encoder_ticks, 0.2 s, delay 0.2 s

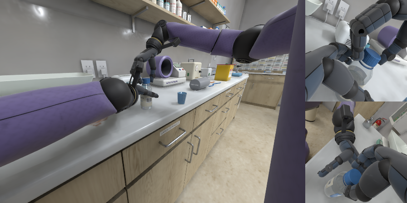R joints 85 54 -61 82 111 -87 -58, 544 -311 119, -1 1 -100, 9 100 1, 39, tips 17 13 105, 26 68 106, 7 68 106. L joints 69 -18 -79 59 1 -30 134, 542 -310 66, 3 -94 -35, -100 -3 0, 83, tips 17 11 104, 26 -92 107, 7 -92 107. Torso joints 264. Camera 237 -65 171, 69 -64 -34, -68 -74 0
3012,2668,1358,2978,3312,1063,1391,39,17,13,105,26,68,106,7,68,106,2834,1841,1147,2724,2059,1706,3574,83,17,11,104,26,-92,107,7,-92,107,264

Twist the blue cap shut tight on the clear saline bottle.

3012,2670,1359,2981,3313,1062,1392,11,17,27,105,26,53,106,7,53,106,2841,1846,1131,2739,2054,1695,3598,57,17,-7,105,26,-75,107,7,-75,107,263
